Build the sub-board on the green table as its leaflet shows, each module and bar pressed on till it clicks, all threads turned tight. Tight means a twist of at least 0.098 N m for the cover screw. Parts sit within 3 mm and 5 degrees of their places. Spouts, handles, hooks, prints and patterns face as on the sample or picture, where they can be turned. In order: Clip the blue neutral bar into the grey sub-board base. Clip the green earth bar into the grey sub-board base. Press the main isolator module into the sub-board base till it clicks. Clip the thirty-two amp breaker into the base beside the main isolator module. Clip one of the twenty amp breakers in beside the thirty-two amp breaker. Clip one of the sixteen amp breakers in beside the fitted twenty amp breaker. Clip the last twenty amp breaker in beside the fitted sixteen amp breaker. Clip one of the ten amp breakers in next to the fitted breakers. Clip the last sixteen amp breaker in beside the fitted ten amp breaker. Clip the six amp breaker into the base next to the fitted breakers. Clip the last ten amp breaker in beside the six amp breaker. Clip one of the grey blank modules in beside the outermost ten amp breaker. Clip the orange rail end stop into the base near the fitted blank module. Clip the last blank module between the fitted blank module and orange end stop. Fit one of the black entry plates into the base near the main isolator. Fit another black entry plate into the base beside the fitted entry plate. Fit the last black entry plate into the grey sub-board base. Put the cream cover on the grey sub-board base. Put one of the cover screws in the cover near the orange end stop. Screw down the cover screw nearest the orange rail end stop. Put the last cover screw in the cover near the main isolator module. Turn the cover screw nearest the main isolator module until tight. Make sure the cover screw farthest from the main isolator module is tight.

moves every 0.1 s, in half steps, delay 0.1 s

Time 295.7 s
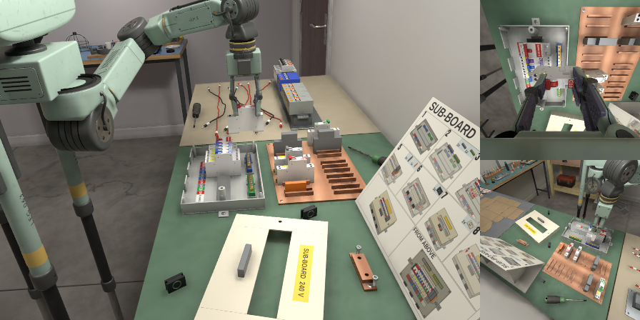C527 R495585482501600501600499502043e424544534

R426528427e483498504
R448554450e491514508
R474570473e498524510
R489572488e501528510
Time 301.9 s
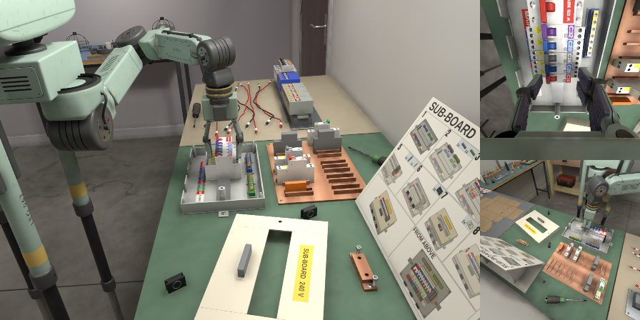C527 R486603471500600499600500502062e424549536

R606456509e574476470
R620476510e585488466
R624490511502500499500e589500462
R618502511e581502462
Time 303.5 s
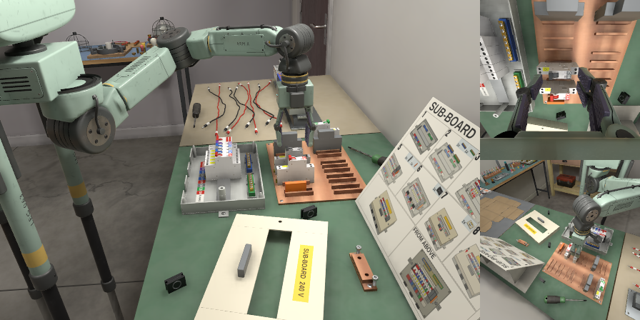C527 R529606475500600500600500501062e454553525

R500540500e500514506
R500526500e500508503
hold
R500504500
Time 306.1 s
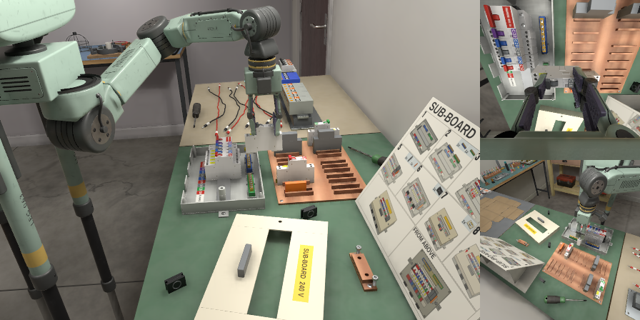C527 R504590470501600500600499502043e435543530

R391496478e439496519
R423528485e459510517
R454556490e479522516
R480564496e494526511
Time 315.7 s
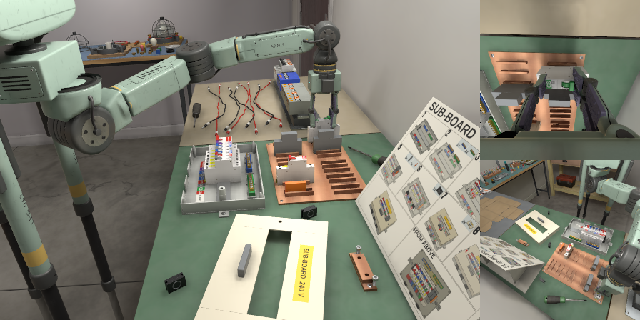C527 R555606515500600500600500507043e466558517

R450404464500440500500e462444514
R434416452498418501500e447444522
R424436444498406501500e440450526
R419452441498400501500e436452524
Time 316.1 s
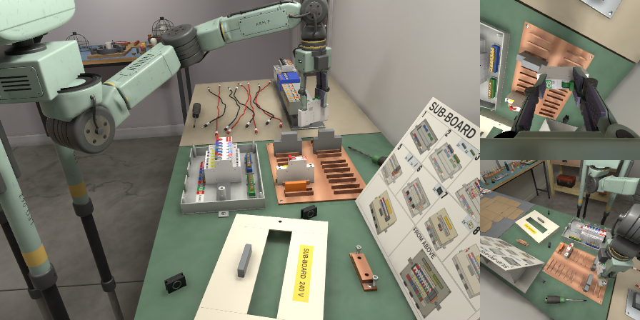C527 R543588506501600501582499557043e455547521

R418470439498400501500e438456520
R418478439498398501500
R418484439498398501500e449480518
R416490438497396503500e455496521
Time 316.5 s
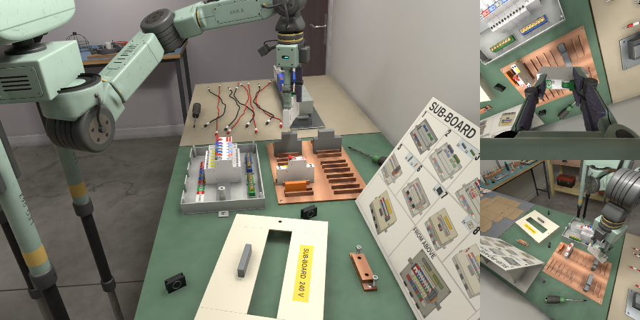C527 R526583493501600501524499597043e443539525

R416494438497396503500e458496518
R418496439498398501500e462500517
R418500439498400501500e464498513
R418504439498398501500e467498510
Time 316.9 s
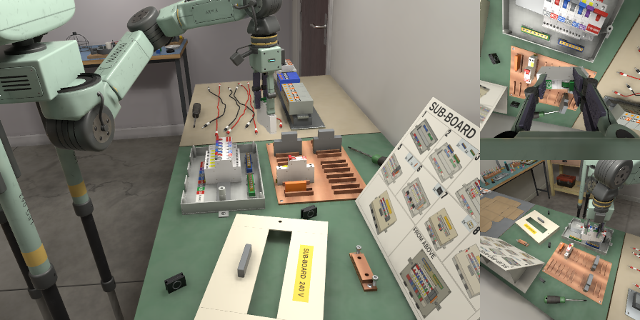C527 R509582480501600501452500588043e434538529

R418506439498398501500e470496508
R418510439498398501500e473498508
R416522438498398501500e482510510
R423536442498404501500e492520512
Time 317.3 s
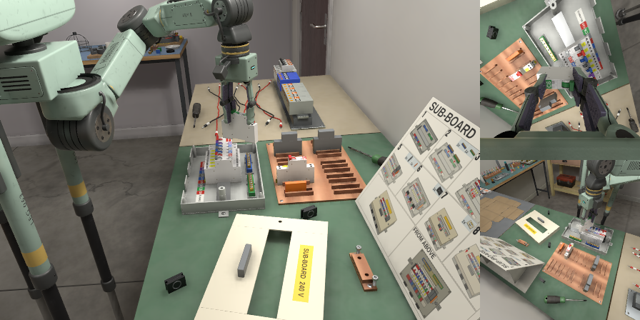C527 R492585468501600501406500534043e428538531

R445556458498428501500e496520511
R468568475497458503500e497516508
R485568489497482503500e499516508
R496554495
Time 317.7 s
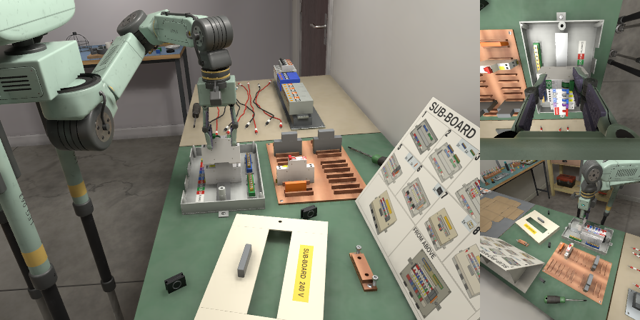C527 R483598462499600500400499499043e428541532

R499532498
R500514500
R501504502
hold
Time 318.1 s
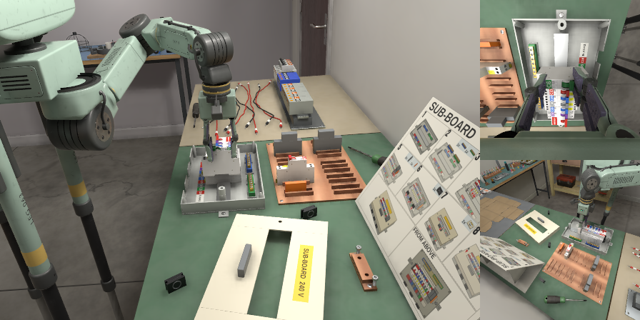C527 R483603462499600500400499499043e428543533

hold
hold
R498504501
R498510504502500499500
R498516504
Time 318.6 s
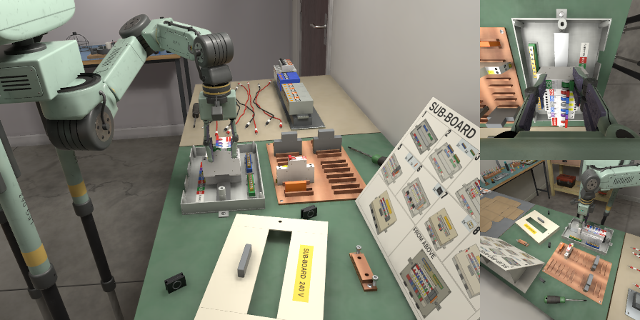C527 R483604462500600500400500499043e428544533

R500518503
R501520502
R501522502
R501522502
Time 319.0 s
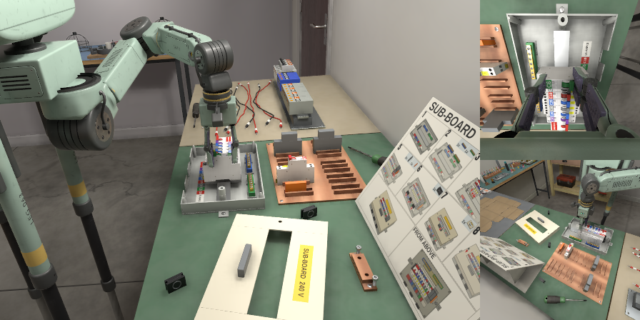C527 R483608462500600500400500499043e428545534

R501520502
R501518502
R501516502
R502518499
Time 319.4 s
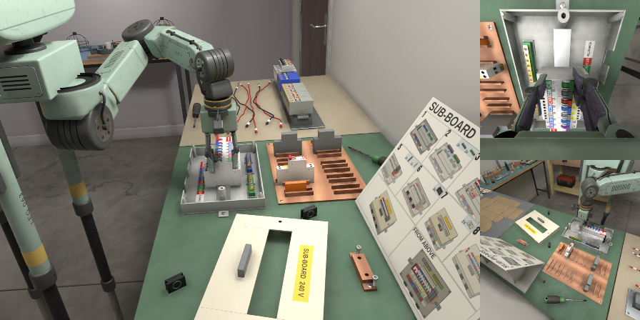C527 R483612463500600500400500498043e429547534

R502522499
R500528500
R500534500
R500540500
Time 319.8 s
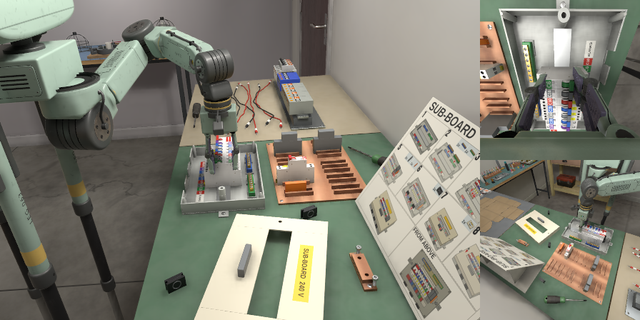C527 R483612463501600501400501498044e429547534

R500544500498500501500
hold
R504504499
hold
R503504500500500500500
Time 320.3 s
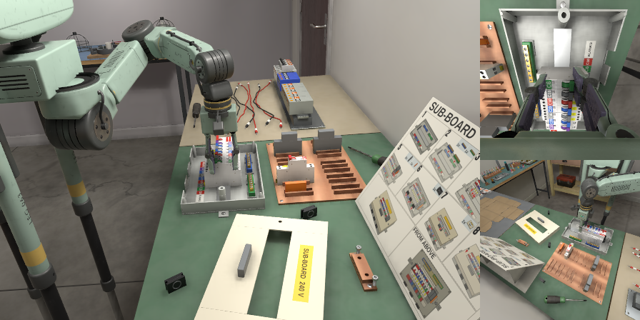C527 R483612463500600500400500498044e429548535

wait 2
R503502500
R503500500
R500500500
R500504500
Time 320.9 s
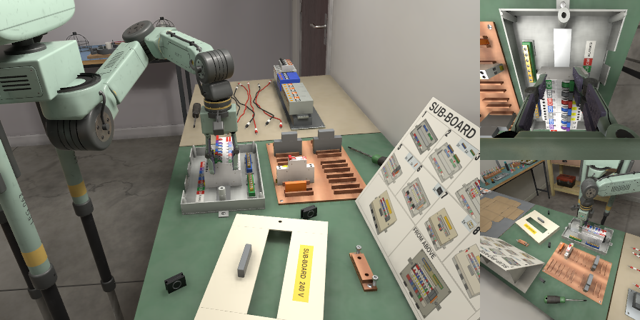C527 R483612463500600500400500498044e429548535

R501506502500500500507
R501502502
R501498502
hold
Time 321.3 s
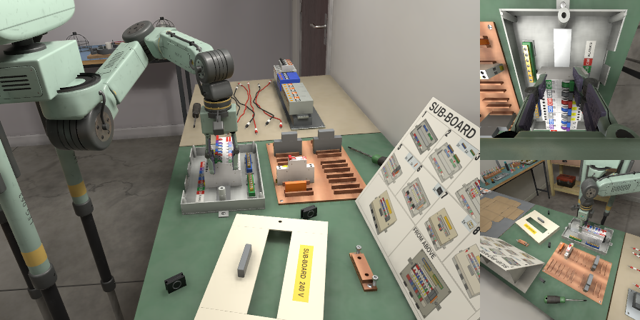C527 R483612463500600500400500498044e429548535

hold
R501498502501500502518
hold
hold
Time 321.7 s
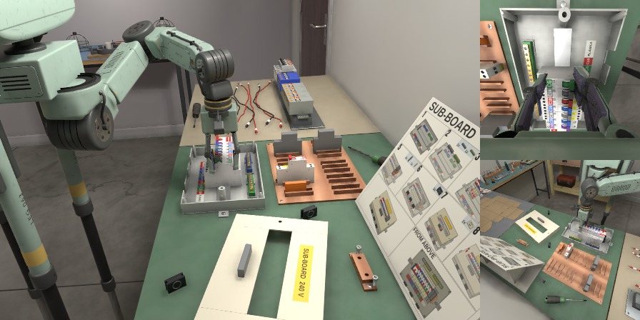C527 R484612463500600501400500498054e429547535

R499500498
hold
hold
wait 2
R500484500
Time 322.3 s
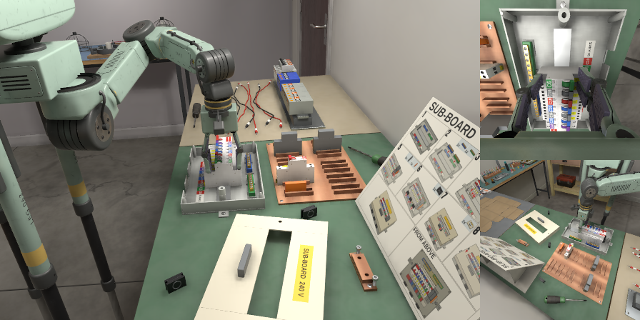C527 R483612463500600501400500498062e429547534

R503466500
R520444501
R541434499e521472484
R577440497e546470473
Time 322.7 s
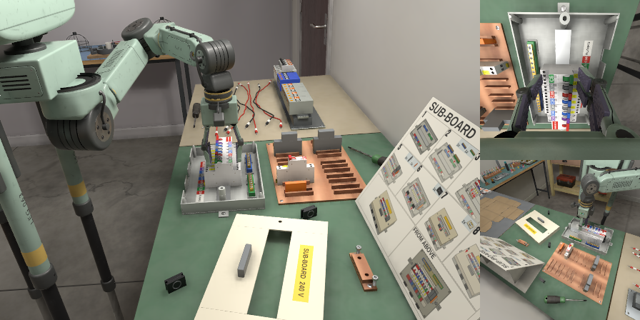C527 R486603463500600501400500498062e431543533

R605458499e568480465
R621478498500500500500e579494463
R625488497e584502459
R619500497e579508457
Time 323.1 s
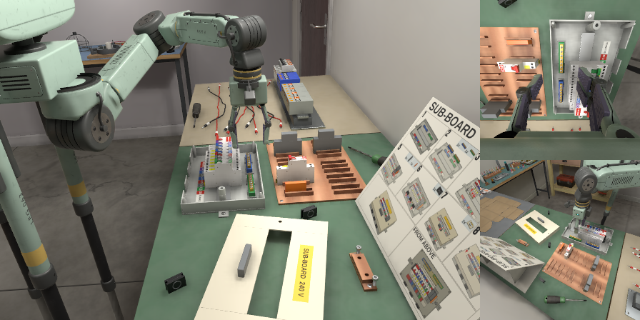C527 R508595462499600500400499498062e446541525

R611510499e572512458
R584524499
R555532500
R527530500
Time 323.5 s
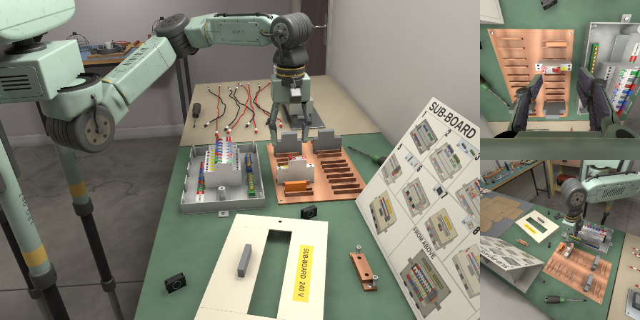C527 R528597462499600500400499498062e459545518

R508520501
R500510500
hold
R500502500
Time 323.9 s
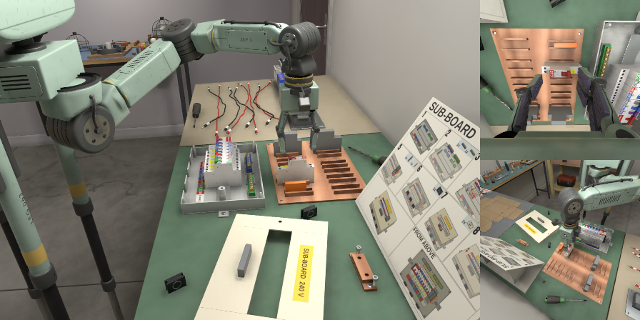C527 R530601462500600501400500498062e459546518

hold
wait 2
R500512500
R500526500
R500542500
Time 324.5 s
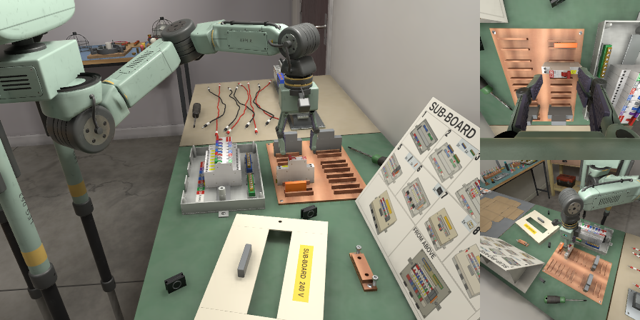C527 R530603462500600500400500498062e460547518

R500546500
R498538501e500514506
R500526500e498506504
R500512500
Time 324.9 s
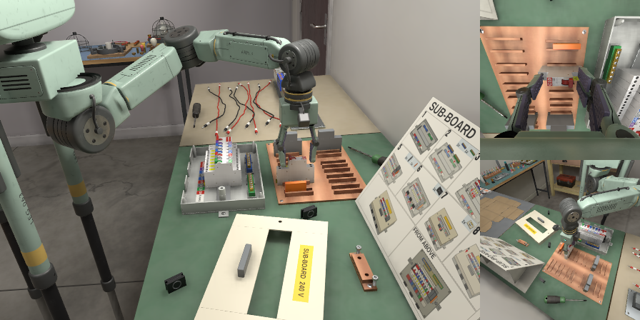C527 R530611462500600501400500498062e460551519

hold
hold
R500500500500500500460
R500500500500500500460
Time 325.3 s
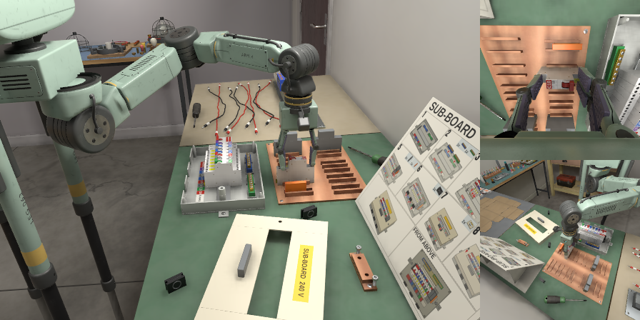C527 R530612462500600501400500498062e460551519

R500500500500500500460
R500500500500500500460
R500498500500500500460
R500498500500500500490
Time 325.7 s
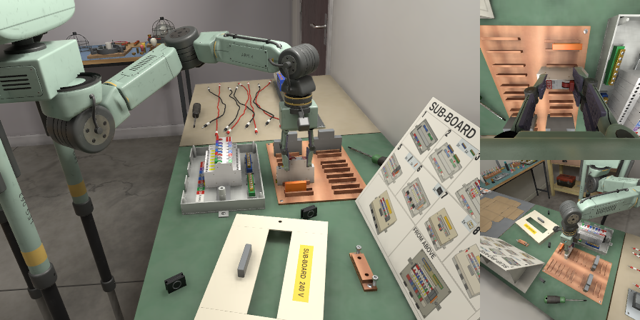C527 R530612462500600501400500498044e460551519

R500500500499500498490
R500500500500500500490
hold
R500500500500500500500
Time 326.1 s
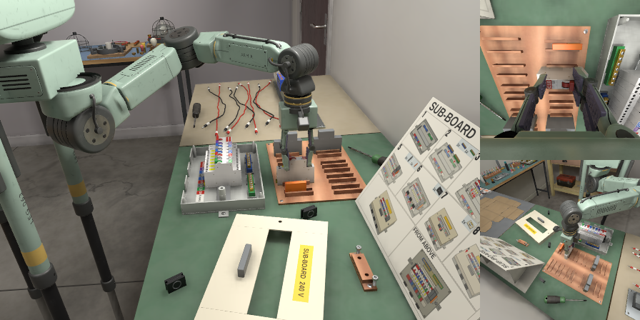C527 R530612462500600500400500498044e460551519

hold
hold
R500484500
R494466500
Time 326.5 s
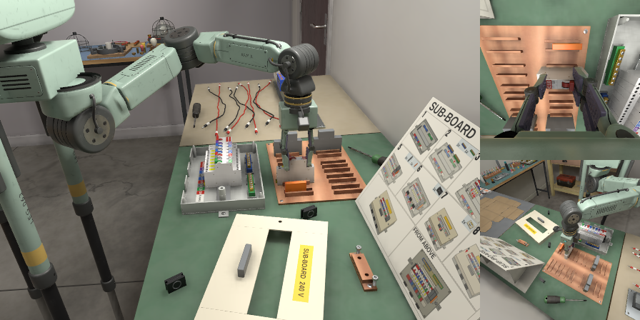C527 R530612462500600500400500498043e460551520

R470440497
R442428495e460458511
R416424491e449466521
R397432489e450492531
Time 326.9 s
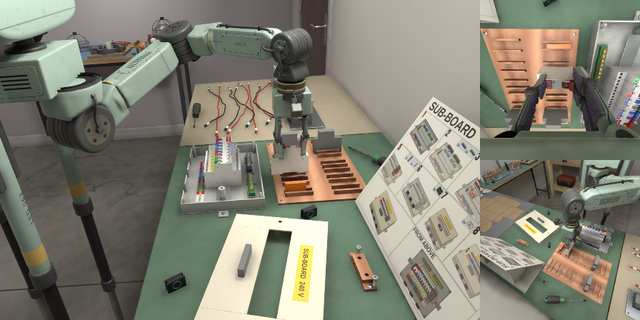C527 R522600461501600500400501498043e453544522

R390442487e445494532
R387452489e439484527
R386470488e437484525
R392494488e442494524
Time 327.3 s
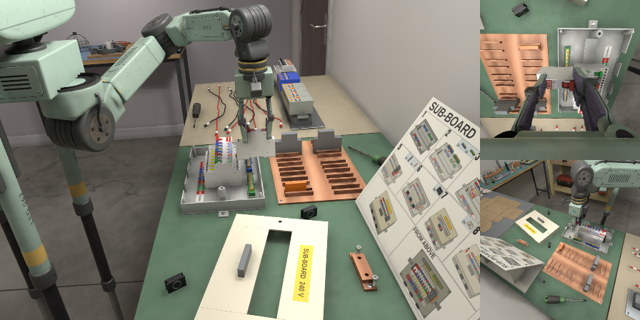C527 R499588459501600500400501498043e440542528

R416530491
R445560495
R473566497
R490556498
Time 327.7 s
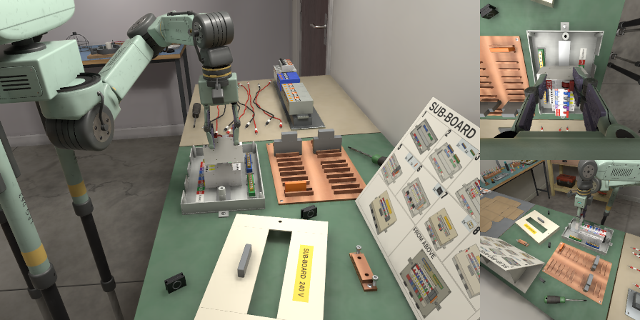C527 R484596457500600501400500498043e434545532

R499532498
R500514500
hold
hold
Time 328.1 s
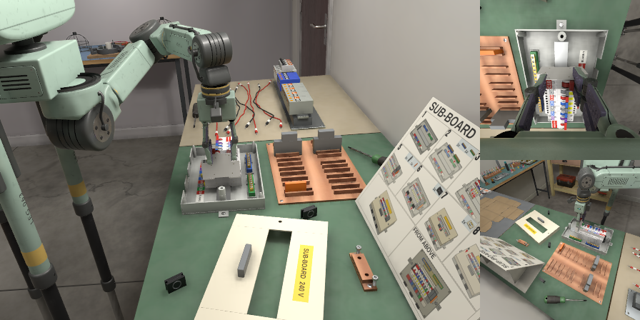C527 R483602457500600500400500498043e435547533

hold
R500504500
R500508503
R498514504
R498518504
